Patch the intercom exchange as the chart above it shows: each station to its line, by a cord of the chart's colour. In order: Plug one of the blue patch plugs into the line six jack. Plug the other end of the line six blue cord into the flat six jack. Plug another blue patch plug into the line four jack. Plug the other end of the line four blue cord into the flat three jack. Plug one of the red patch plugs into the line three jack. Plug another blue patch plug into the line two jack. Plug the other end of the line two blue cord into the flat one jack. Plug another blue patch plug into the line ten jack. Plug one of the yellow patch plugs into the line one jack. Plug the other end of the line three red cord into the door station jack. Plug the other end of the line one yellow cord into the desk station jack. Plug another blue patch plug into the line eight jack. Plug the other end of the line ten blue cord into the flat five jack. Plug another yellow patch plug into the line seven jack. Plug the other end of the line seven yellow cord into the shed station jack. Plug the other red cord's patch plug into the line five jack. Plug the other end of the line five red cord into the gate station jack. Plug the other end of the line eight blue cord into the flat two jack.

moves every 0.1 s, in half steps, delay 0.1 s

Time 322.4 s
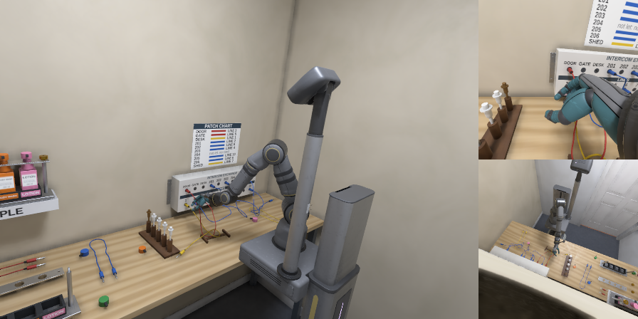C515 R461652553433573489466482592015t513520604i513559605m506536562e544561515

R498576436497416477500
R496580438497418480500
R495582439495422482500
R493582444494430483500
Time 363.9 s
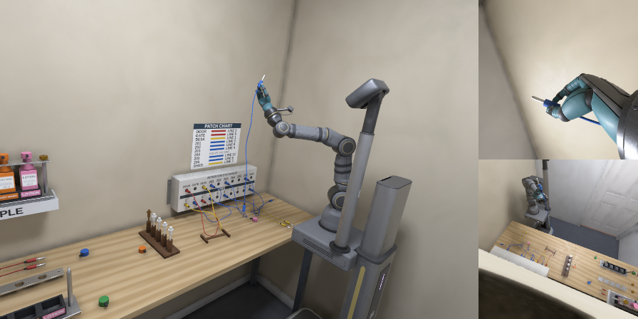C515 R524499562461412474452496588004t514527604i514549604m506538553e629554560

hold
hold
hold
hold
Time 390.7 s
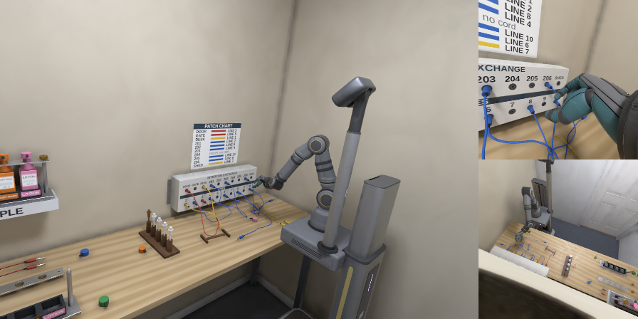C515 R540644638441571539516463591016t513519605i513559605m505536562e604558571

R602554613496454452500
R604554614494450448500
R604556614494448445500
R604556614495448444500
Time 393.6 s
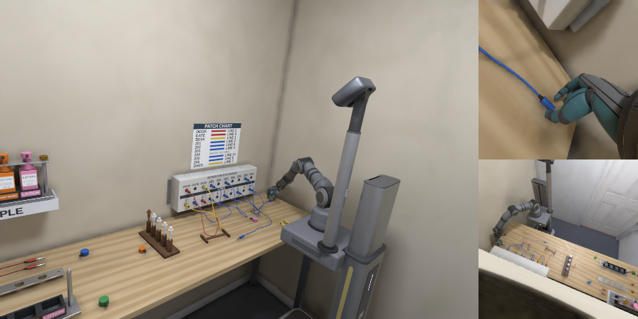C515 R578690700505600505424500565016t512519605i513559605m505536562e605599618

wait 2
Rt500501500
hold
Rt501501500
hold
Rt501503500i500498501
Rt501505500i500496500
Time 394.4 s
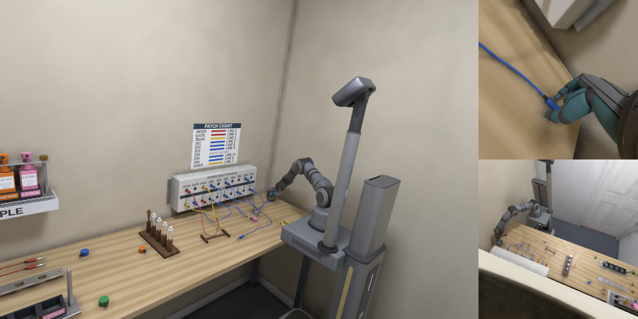C515 R577691699505600505424500565016t512520605i513559605m505536562e604600618

Ri500496500
Rt500505500i500494500
hold
R501506499t500505500i501493500
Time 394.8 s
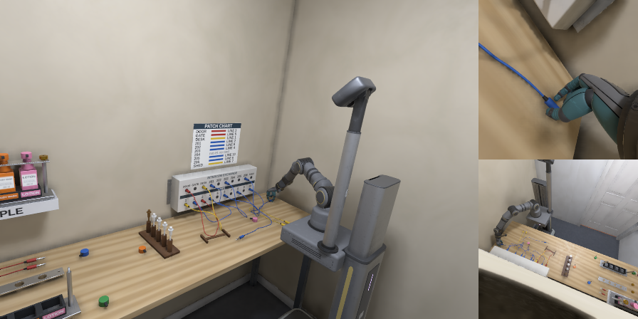C515 R577691699504600505424500565009t513525605i512557606m505536562e604600618

Rt500505500i501492499
Rt500505500i501491499
Rt500505500i501491499
Rt500504499i501493498
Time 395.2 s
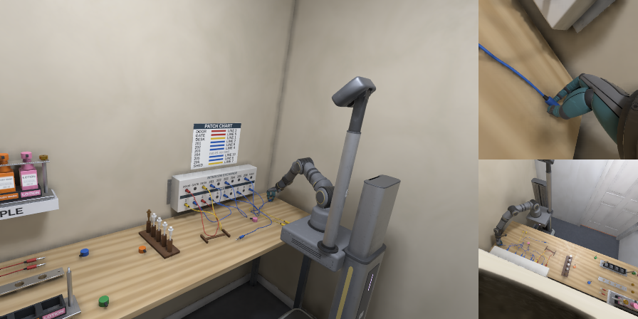C515 R577691699504600506424499565003t513529605i513553606m505536562e604600618

Rt501510496i502487495m500500498
Rt501515493i503482492m500500497
Rt501516493i503482493
Rm500500497
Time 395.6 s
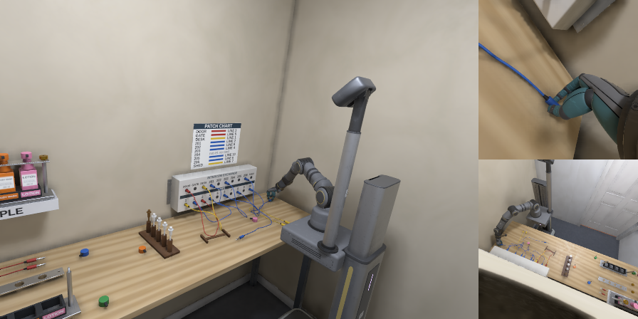C515 R577691699504600506424500565001t513530604i513551605m505537560e604600618

Rt502516494
Rm500500497
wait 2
R504484498m500500497
R505460494499500501500
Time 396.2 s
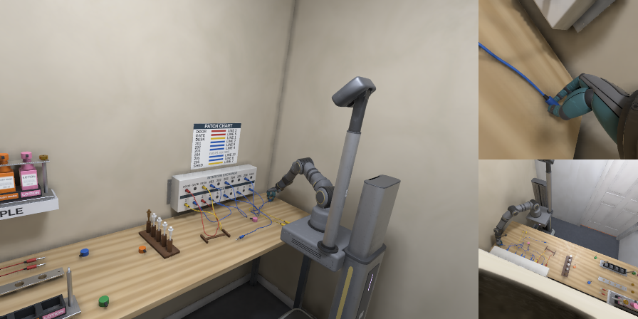C515 R577691699504600505424500565001t513530604i513551606m506537557e604600618

R516430480496498510500e524440484
R530410457491498521500m500501498e547416476
R554416422486500536500
R575432392483506547500
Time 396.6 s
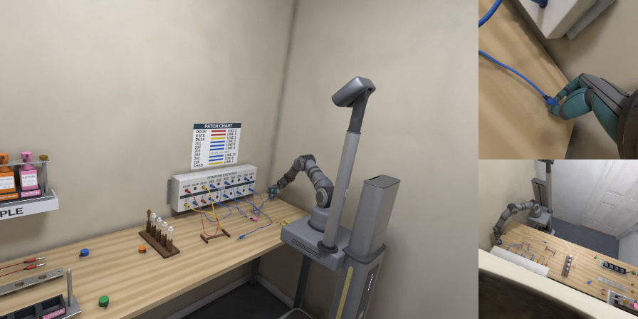C515 R579683696500600504424498565001t513530604i513551605m506537554e607593616

R588456366487518551500
R592474353496530545500
R590494349502542521500
R586512347503546497500
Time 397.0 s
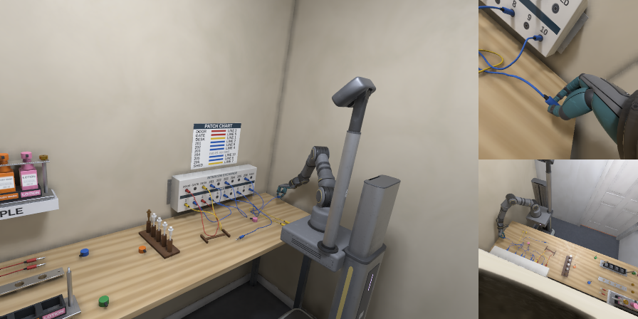C515 R590675678476597498431484571002t513530604i513551605m506538553e622577609

R578534359496544475500
R568554375489534465500
R552568406483524465500
R535574437482514472500
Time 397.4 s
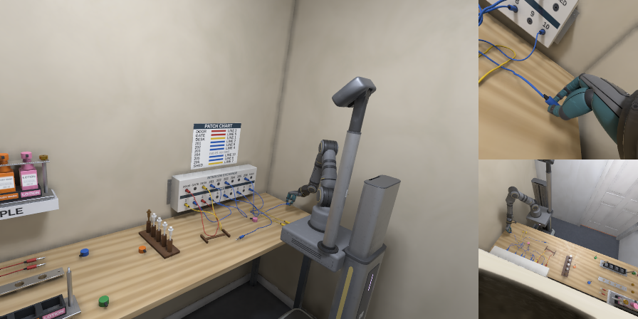C515 R602678657481598504448486585002t513530604i513551605m506538553e625567598

R519568465487506482500
R509556484
R504536493496500496500
R501518499
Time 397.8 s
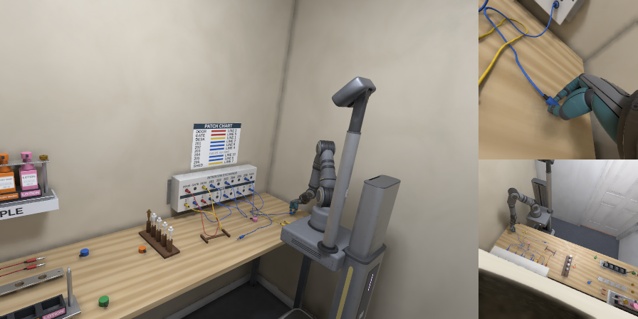C515 R607689649493600498452499588002t513530604i513551605m506538553e623569601

hold
hold
hold
hold
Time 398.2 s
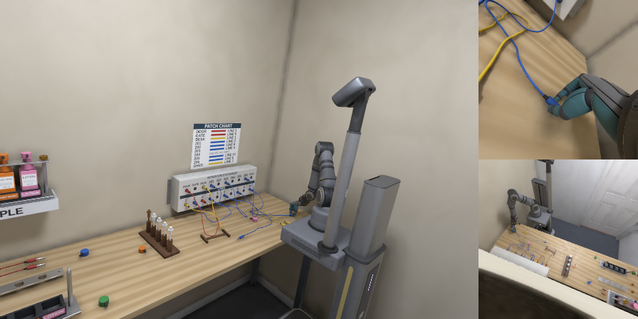C515 R607691648494600497453500588002t513530604i513551605m506538553e622571602

hold
R499500501
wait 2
Rt501508497i502491497
Rt501500500i500499500
Rt500499500i500501500
Rt500499500i500502500
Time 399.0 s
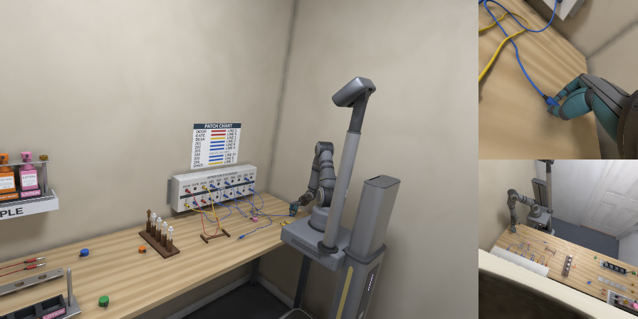C515 R607691649494600497453500588003t513529604i513551606m506538553e622571603

Rt500498500i500502500
Rt500498500i500502500
Rt500492500i500507500m500499504
Rt500489500i500510499m500499503
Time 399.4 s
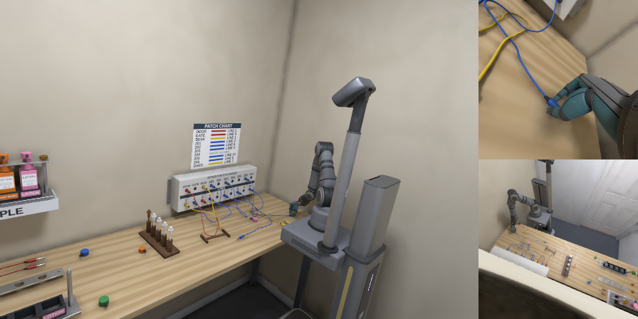C515 R607691648494600497453500588007t513527604i513554606m506538553e622571603

Rm500499506
Ri500504500m500500505
Rm500500505
Rt500498500
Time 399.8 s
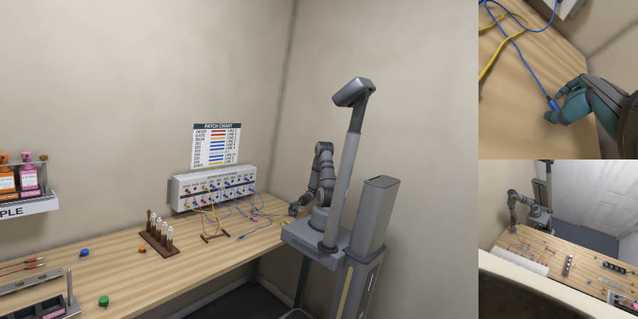C515 R607691648494600497453500588021t513517604i513563605m506536559e622571603

Rm500500502
hold
hold
R499480501t500502500i500497500
R499456501501500499500t500505499i500495499
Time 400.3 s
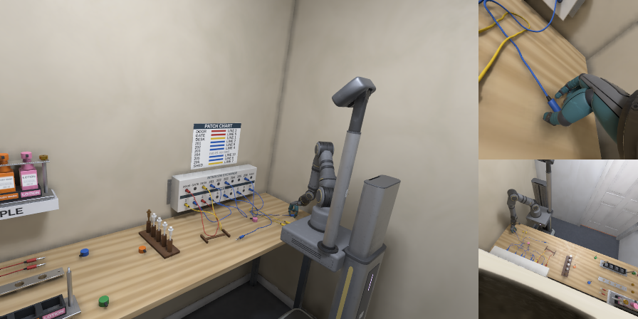C515 R607691648494600497453500588022t513515604i513563606m506536562e622571603

R496422504510492490500t500502500i500498500
R496398507521482481500t500501500i500498500
R492382512532470469500t500507499i501493499m500500499
R489376514538460459500t499500500i500499500m499500500
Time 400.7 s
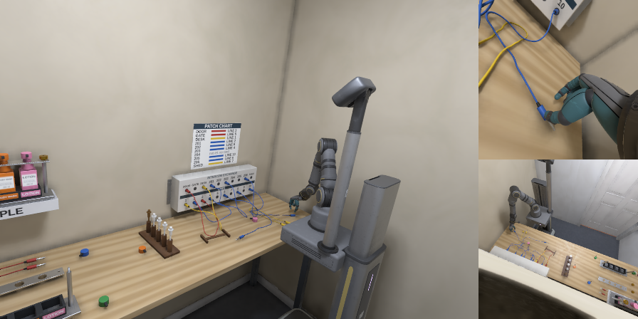C515 R607680649499600503448498585017t513518604i513560605m506536562e622565595

R486378520542454452500t500505499i500495499
R485382522542452446500t499499501i499502501m500500501
R485386524541452445500t500504500i500496500m501500500
R487390526538454442500t500498501i500503501
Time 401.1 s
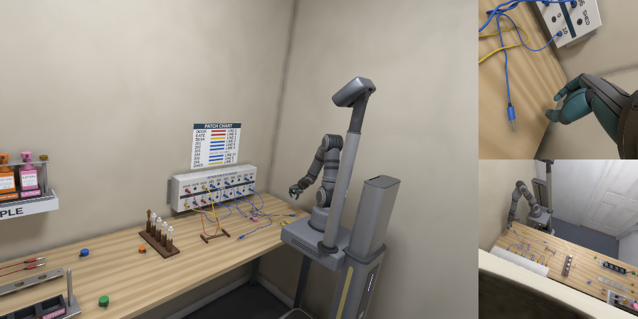C515 R606661653521594527428496570013t513521604i513557605m505536562e622556577

R487392529535454440500i500502500
R485394527529456437500m499500500
R484396529526456434500t500499500
R482396527522456433500
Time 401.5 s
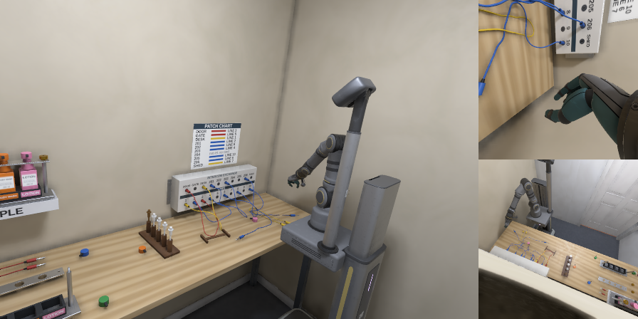C515 R604644658539577550414511551015t513520605i513558605m505536562e624554565

R480398527516456430500
R472400526511454430500
R458414518502452431500
R447436510494450434500
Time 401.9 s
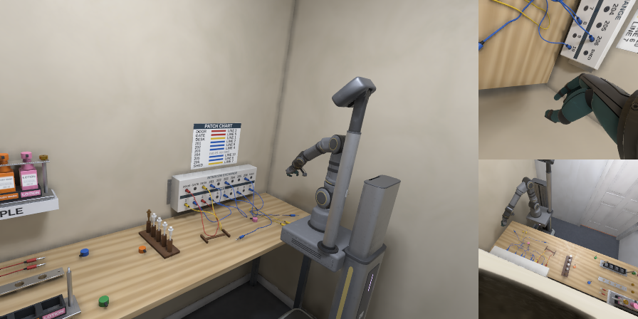C515 R601627663550555567414539532015t513520605i513558605m505536562e626554560

R442474497484452435500
R447510489474454437500
R460540481464456439500
R474558478459460439500
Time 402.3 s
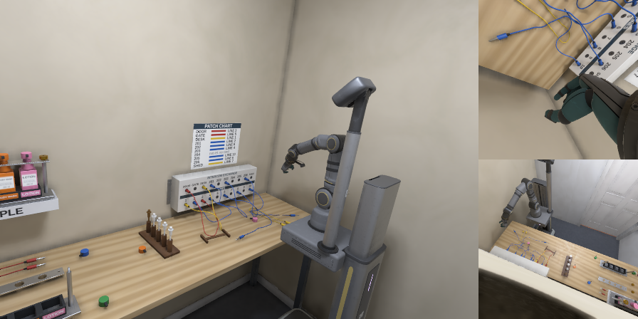C515 R593623662549544575428569506015t513520605i513558605m505536562e623554563

R485566478453462442500
R494568478450464442500
R498570479446464446500
R501570479443466449500
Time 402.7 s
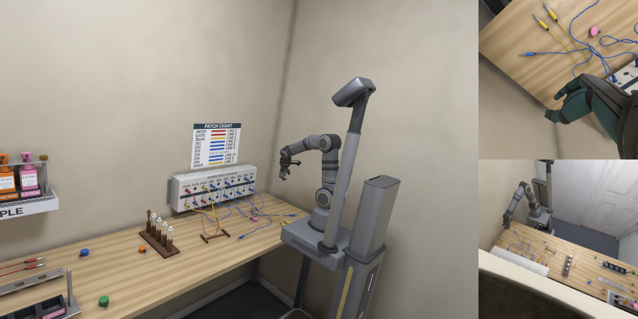C515 R590633659548548574454585475015t513520605i513558605m505536562e616555571

R504572479441466452500
R505572480438466455500
R506574479435468458500
R505574480432470461500
